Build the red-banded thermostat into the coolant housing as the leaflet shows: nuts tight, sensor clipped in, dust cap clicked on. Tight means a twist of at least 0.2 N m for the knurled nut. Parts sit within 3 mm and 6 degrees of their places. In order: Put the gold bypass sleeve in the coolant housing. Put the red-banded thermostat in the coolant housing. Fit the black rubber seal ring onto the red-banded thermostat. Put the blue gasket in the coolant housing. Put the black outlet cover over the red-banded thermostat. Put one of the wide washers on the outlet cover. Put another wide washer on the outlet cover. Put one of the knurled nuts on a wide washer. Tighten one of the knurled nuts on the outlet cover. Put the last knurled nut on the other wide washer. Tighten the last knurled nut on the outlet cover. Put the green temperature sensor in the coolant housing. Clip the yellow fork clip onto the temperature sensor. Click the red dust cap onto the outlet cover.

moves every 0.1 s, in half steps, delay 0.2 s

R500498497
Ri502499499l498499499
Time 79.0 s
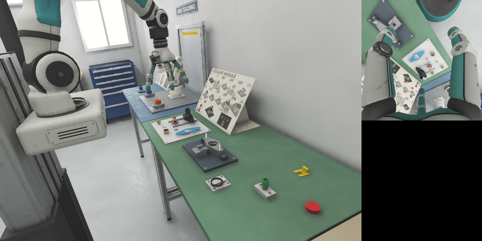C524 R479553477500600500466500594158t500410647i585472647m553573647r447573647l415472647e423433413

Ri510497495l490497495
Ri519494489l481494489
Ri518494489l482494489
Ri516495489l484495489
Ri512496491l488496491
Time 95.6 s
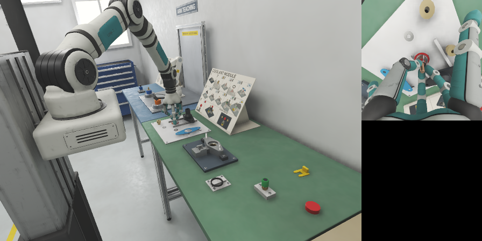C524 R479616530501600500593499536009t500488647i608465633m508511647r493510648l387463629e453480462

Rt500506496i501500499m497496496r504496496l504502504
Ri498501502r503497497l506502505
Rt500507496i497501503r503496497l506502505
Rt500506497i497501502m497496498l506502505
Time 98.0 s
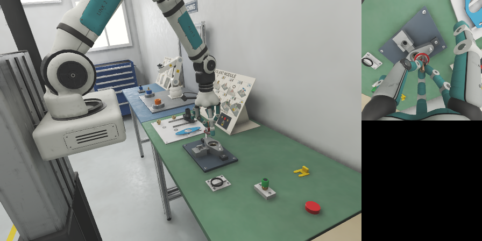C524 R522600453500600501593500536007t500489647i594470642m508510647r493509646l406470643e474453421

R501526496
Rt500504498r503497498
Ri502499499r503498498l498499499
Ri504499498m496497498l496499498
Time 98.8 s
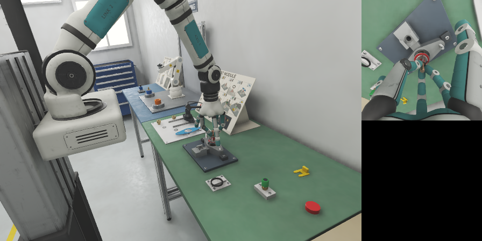C524 R524606451500600500593500536008t500489647i597469641m508511647r493510647l402468641e478457422

R498506499
R498506499
R498508499
R497508497
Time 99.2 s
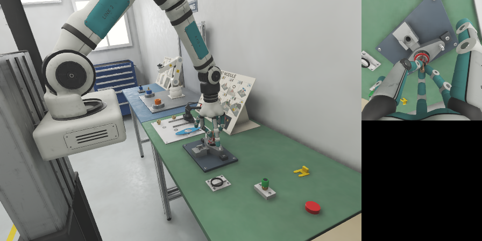C524 R523608451500600500593500536008t500489647i598468640m508511647r493510647l402468640e478458422

R498508496
R500506497
R500506497
R498508499
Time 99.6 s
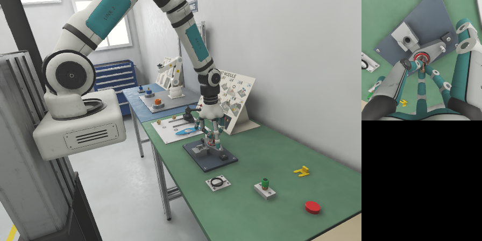C524 R523610451500600500593500536008t500489647i598468640m508511647r493510647l402468640e479459423

R498508499
R500506497
R498504496
hold
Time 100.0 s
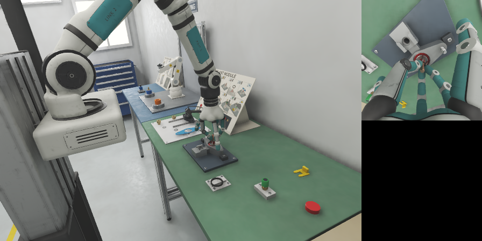C524 R523612452500600500593500536008t500489647i598468640m508510647r493509646l402468640e480460424

Rm496495497r503498499
Ri499500501r503497498l501500501
R500498497t500505497i498501502m496494496l502501502
Ri497501502l503501502
Ri496501502m495495496l504501502
Rl502501501
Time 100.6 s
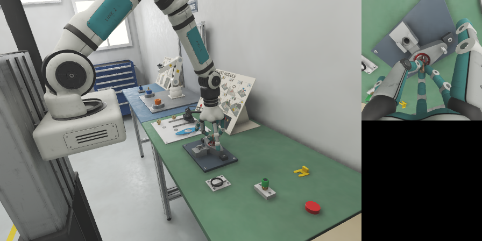C524 R523612451500600500593500536007t500489647i597468641m508510647r493509647l402468641e480460424

Rt500505498m496496498r503498499l501500501
Rt500502499i501500500m499498499r501499499l499500500
R498500499500498500500t500499500i502500499m501500500r500500499
Rr500501500
R498500499500500500500t500499500m500501500r500501500
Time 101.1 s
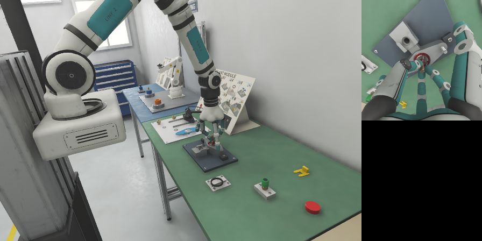C524 R523612451500600500593500537009t500488647i595469642m508510647r493510646l404469642e480460424

Rt500499500m500501500r499501500
Rt500498500m501502500r498502500
R498498496t500494500i504498498m503505500r496505500l496498497
Rt500493500i509497494m504506500r496506500l490497493
Rt500494500i511496492m503504500l489496492
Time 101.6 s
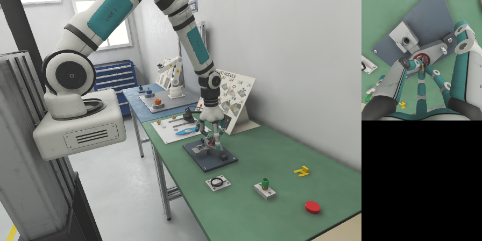C524 R523612451500600500593500537015t500485647i597469641m509513647r491512646l404469642e481461424

Ri511496492l488496491
R498488499i508497494m501501500l492497493
R498468499t500496500i505498496m502504500r497504500l495498495
R498448487500498500500t500493500i502499498m504506500r496506500l498499498
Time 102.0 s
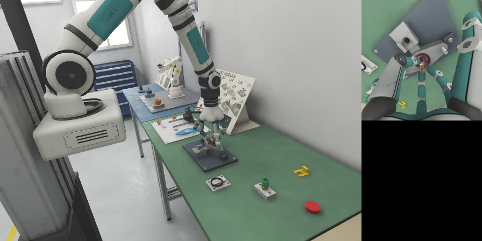C524 R523611451500600500593500537025t500479647i610464632m512517647r488517646l389464631e480460423

R494438458500494500500t500490500m506508500r494508500l498499498
R491450430500480500500t500489500i501500499m507509500r493509500
R491484411500454500500t500492500m506507500r495508500l497499497
R491514409500432500500i502500498
